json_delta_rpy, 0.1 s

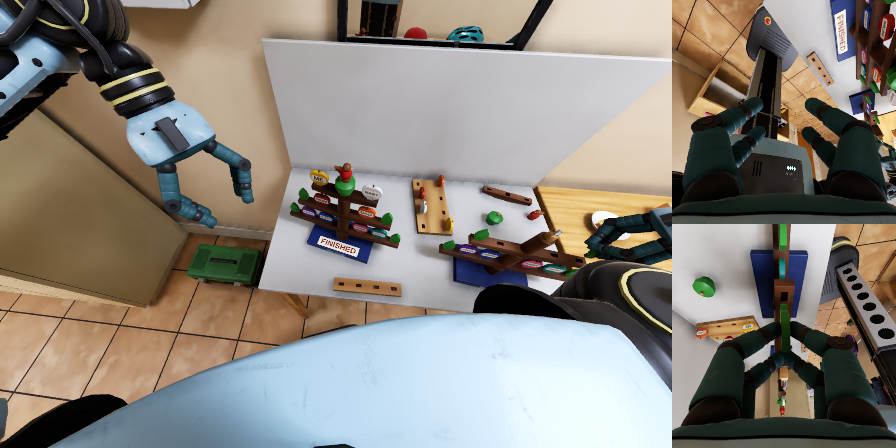R 170 -601 228, 18 47 -87, -90 44 5, 1, tips 19 -8 130, 19 10 131, -19 5 129, -19 -5 130. L 343 96 390, -37 -20 -91, 48 -88 0, 43, tips 19 29 131, 19 -30 131, -19 -30 131, -19 29 131. Base. Head -14 60. Camera 117 -18 661, 48 -12 -87, -24 -97 0

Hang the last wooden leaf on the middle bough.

{"right": {"position": {"x": -1.0, "y": 0.3, "z": -3.0}, "grip": 0.00}}
